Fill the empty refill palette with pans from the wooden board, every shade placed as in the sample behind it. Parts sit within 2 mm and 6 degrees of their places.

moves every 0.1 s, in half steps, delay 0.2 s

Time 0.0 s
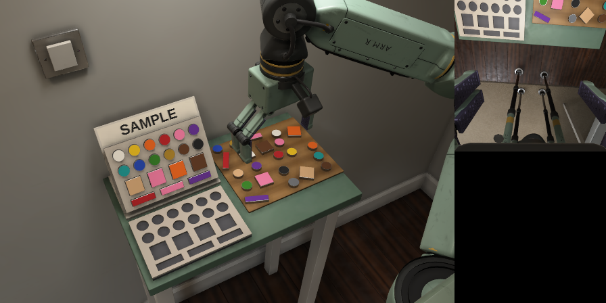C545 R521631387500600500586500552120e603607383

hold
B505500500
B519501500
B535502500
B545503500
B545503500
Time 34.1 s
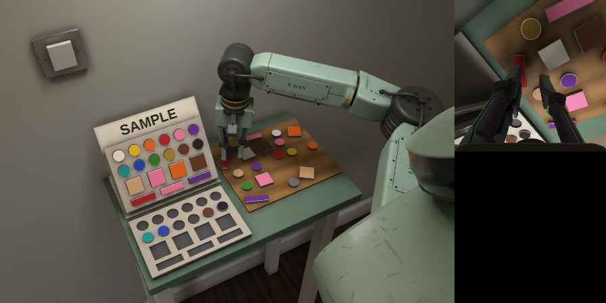C545 R501694445496600497600504495024e590645417

hold
hold
R498500499502500501500
hold
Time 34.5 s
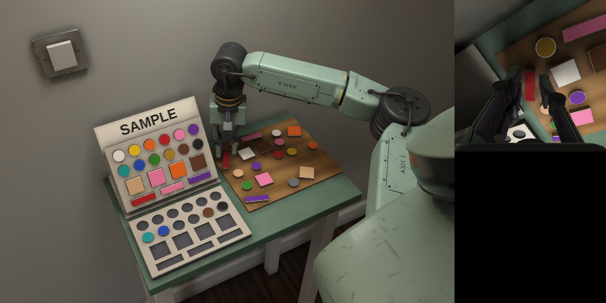C545 R499696449496600497600504499024e585646419

R499504497
R499512495
R499518495
R499518497
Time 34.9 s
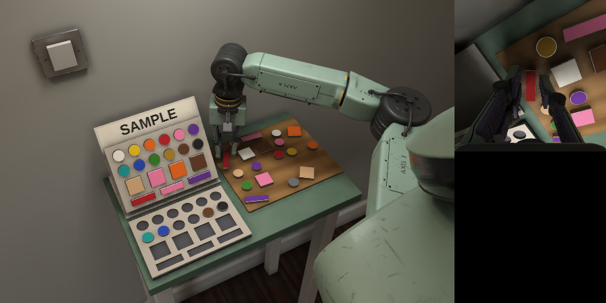C545 R498697448495600498600505499024e585647419

R500512500500500500486
hold
hold
hold
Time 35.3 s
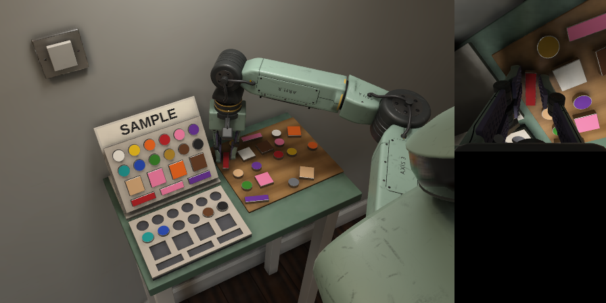C545 R498700448495600498600505499020e586648419

hold
hold
R500494500
R500482500500500500490
R507474492500504500500
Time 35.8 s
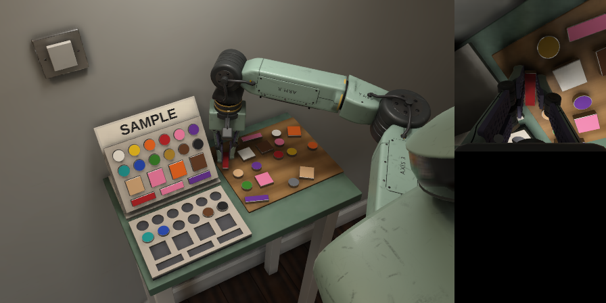C545 R498700448495600498600505499015e586648419

R516470479500508500500
R527472460500516500500
R536478438500526500500
R533488415498534499500
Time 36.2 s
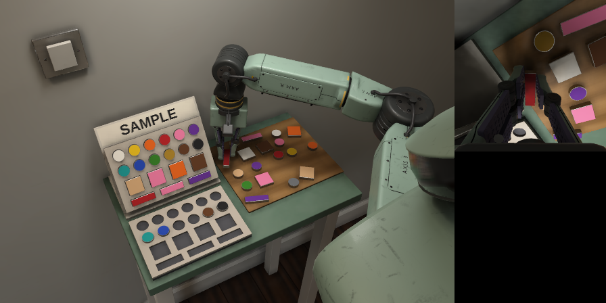C545 R500696446495600498600505497015e587646418

R520494396498538499500
R503498386498542499500
R484500383497542501500
R468500387497542501500
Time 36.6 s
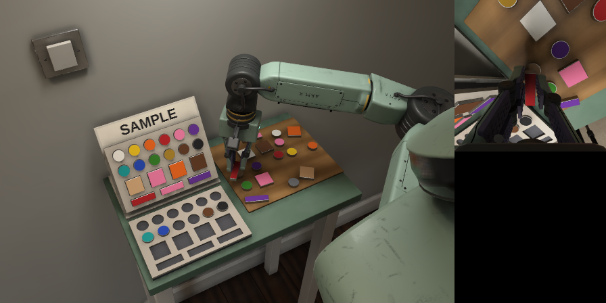C545 R505692426495600500596505471015e598641413

R453500393497542501500
R444500396498542499500
R435500400497542501500
R428500404497542501500
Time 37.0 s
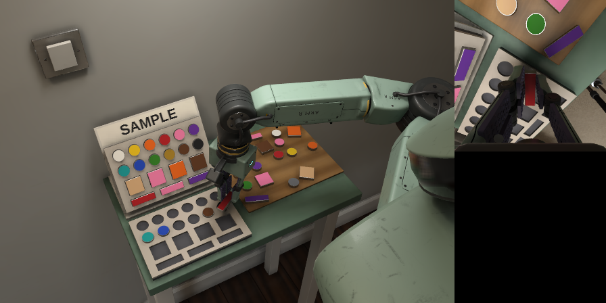C545 R500692406495600501584505446015e593636414

R426500407499542502500e392470512
R429504415499538502500e390502515
R434510425499534502500e395512511
R448514445499526502500e417504503
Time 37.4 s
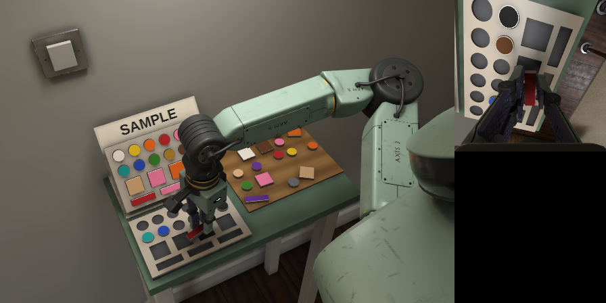C545 R484692384496600503562505421015e566628418

R465514464499518502500
R480512482499510502500
R492506493
R498500499500502500500
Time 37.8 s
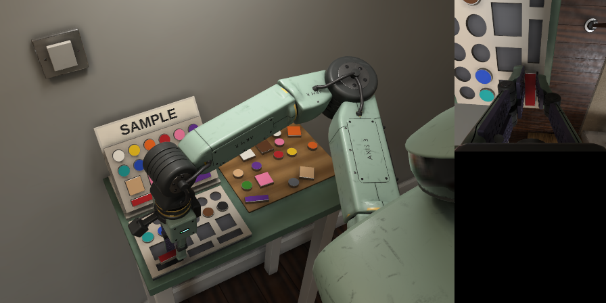C545 R474695374496600503547505412015e553628419

hold
R500500500
R500504500
R501508498
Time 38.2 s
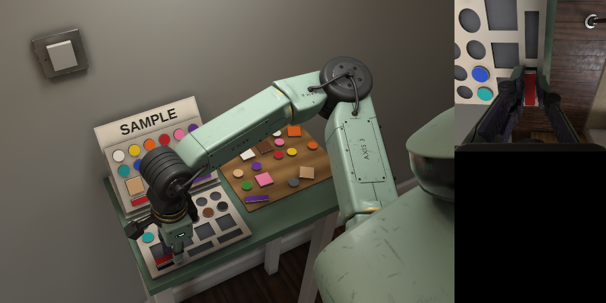C545 R473695373496600503546505411015e553628418

R501512498
R501514498
R500512500
R500508500
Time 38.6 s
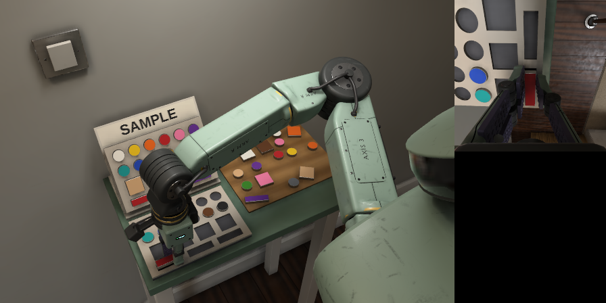C545 R473697373496600503546505411015e553629419

R500504500500500500510
R500502500500500500505
hold
hold
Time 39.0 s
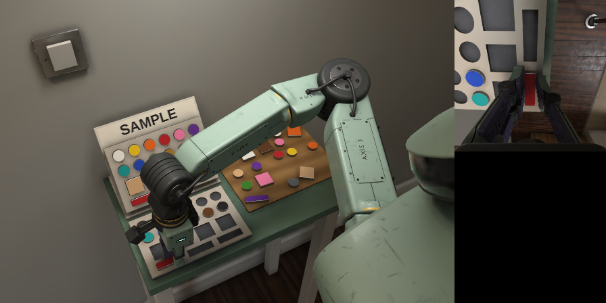C545 R473699373496600503546505411015e553630419

R500496500
R500486500
R505478507500500500520
R514474520
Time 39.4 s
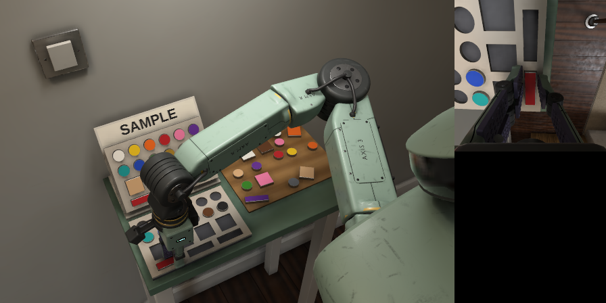C545 R473699373496600503546505411020e553629419

R528478539
R542484556
R555492573498500499500
R561498583
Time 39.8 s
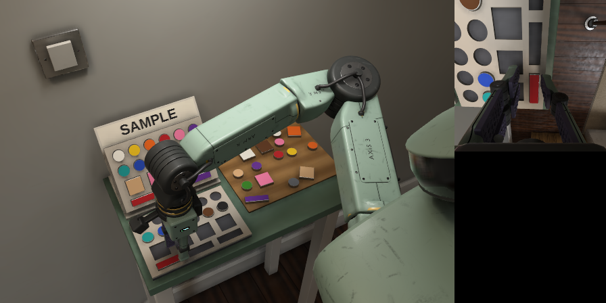C545 R476694377496600503546505411033e558628419

R563502591499500497500
R564502594
R563500596499500497500
R561500595499500497500
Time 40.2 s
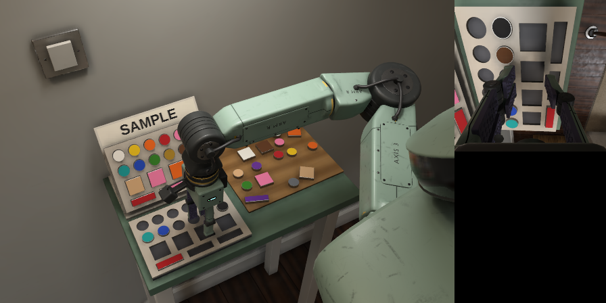C545 R490693396496600502546503411040e583633417

R558500596
R556500599
R553500597499500497500
R552500602
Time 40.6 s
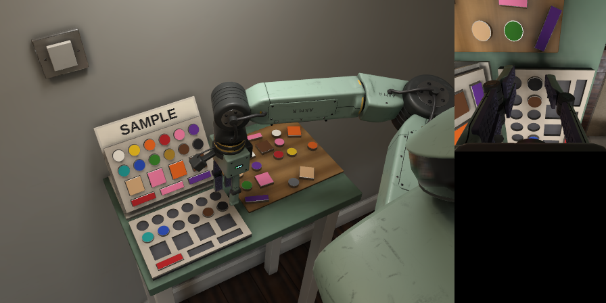C545 R503693416497600501546502411040e596637413

R550500602
R547500603502498497500
R540504595
R533510583501500498500
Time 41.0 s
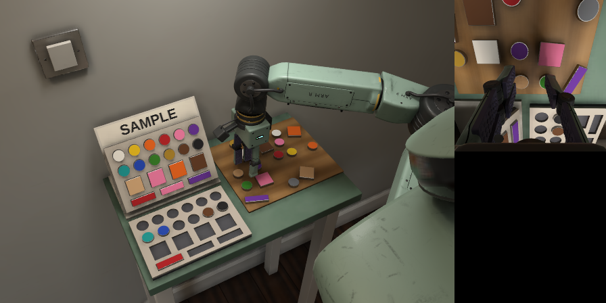C545 R513693434498600500546501411040e601639411

R524514567
R514516547501500498500
R506512526
R499506509
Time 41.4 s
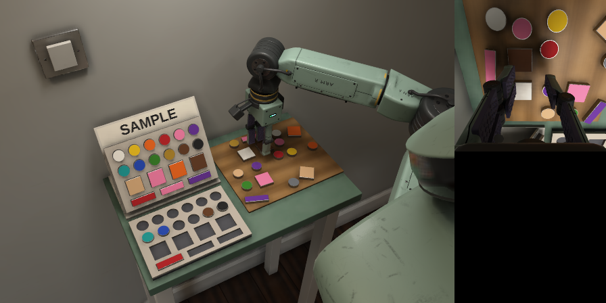C545 R521694452499600499547500412040e601641411

hold
hold
hold
R499508502
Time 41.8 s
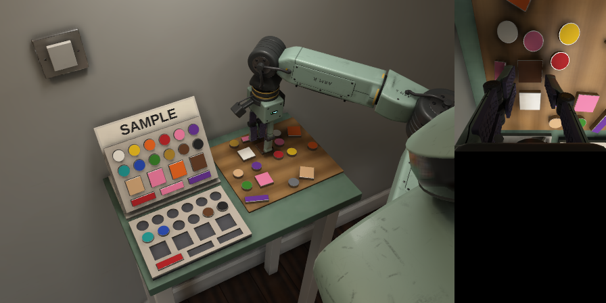C545 R521696455500600500547500412040e600642412

R501516503
R499520502
R500516500
hold
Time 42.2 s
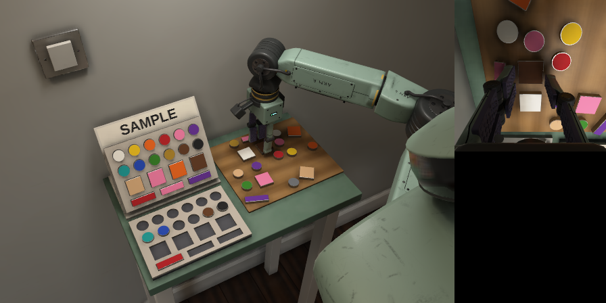C545 R521698456500600500547500412040e600643412

R500502500
hold
hold
R500500500500500500490
hold
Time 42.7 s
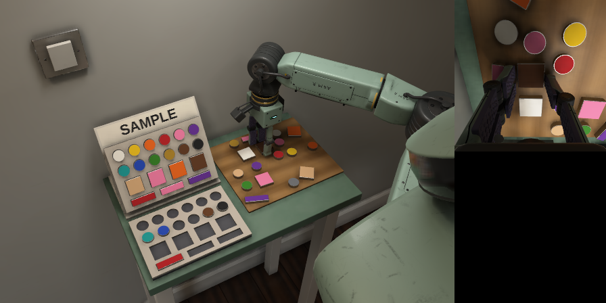C545 R521700456500600500547500412040e600644412

hold
hold
hold
hold
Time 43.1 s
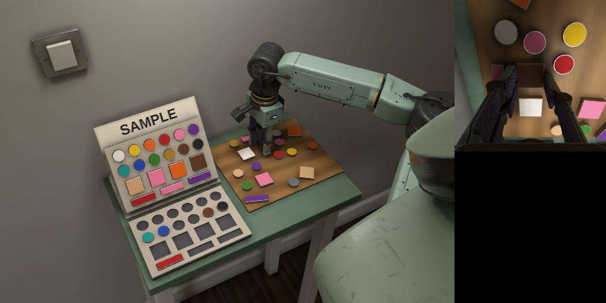C545 R521700456500600500547500412035e600644412

R500494500500500500492
R500482500
R499472495500496500500
R495470485500490500500
R489474471500478500500
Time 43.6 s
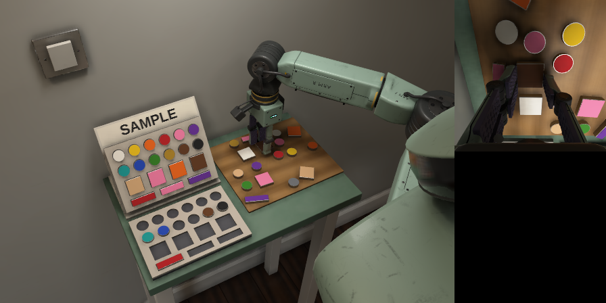C545 R521698456500600500547500412035e600643412

R484480456500466500500
R480486442500458500500
R478494434498452499500e502508501
R475498430498448499500
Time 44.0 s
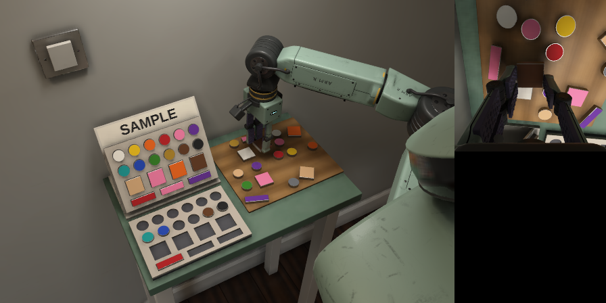C545 R519693450500600500559500420035e601641411

R475502428498446499500
R475500428500446500500
R475500428499446502500
R475500428497446501500
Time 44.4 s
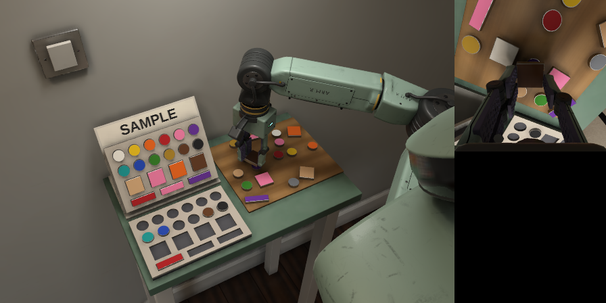C545 R513692434500600501587500450035e600642412

R474500430498448499500
R475500431498448499500
R476500429500448500500
R476500429500448500500
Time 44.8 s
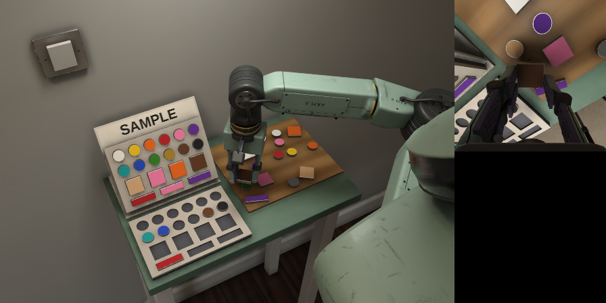C545 R509692421500600500598500482035e598643413

R475500431498448499500
R476504433497450501500
R480510442497456501500
R484514456500468500500
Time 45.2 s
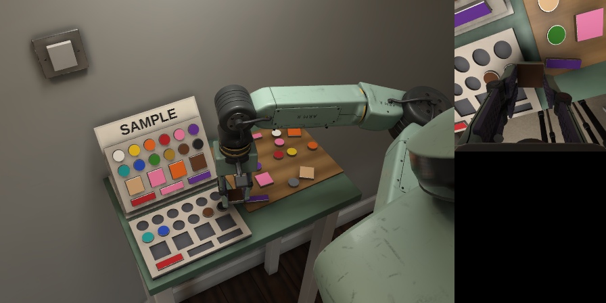C545 R503692404500600500597499525035e590644417

R488516468500478500500
R494512483500488500500
hold
hold
